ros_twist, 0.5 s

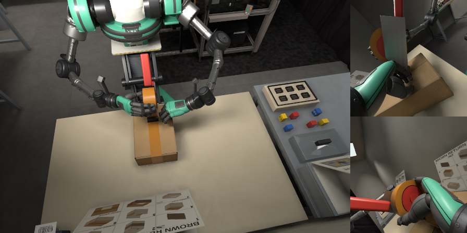R 489 35 1038, -17 98 -10, 92 20 35, 96, tips 14 -8 123, 22 112 120, 4 113 123, -12 109 121, -28 105 102. L 520 105 924, -1 -35 -94, 4 94 -35, 11, tips 15 -34 124, 21 -61 125, 4 -60 125, -12 -61 122, -28 -63 109. Base. Camera 988 57 1711, -50 9 -86, 17 98 0

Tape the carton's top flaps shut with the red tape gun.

right_twist: {linear: {x: -0.013, y: 0.001, z: -0.001}, angular: {x: 0.01, y: -0.03, z: 0.01}}
right_gripper: {position: 0.090}
right_thumb: {thumb_x: 0.003, thumb_y: 0.001, thumb_z: 0.002}
right_index: {index_x: 0.000, index_y: 0.000, index_z: 0.000}
right_middle: {middle_x: -0.001, middle_y: -0.003, middle_z: 0.001}
right_ring: {ring_x: 0.000, ring_y: 0.000, ring_z: 0.000}
right_little: {little_x: 0.000, little_y: 0.000, little_z: 0.000}
left_twist: {linear: {x: 0.000, y: 0.000, z: 0.000}, angular: {x: 0.00, y: 0.00, z: 0.00}}
left_gripper: {position: 0.023}
left_thumb: {thumb_x: 0.000, thumb_y: 0.002, thumb_z: 0.001}
left_index: {index_x: 0.000, index_y: 0.000, index_z: 0.000}
left_middle: {middle_x: 0.000, middle_y: -0.001, middle_z: 0.002}
left_ring: {ring_x: 0.000, ring_y: 0.000, ring_z: 0.000}
left_little: {little_x: 0.000, little_y: 0.000, little_z: 0.000}
cmd_vel: {linear: {x: 0.000, y: 0.000}, angular: {z: 0.000}}
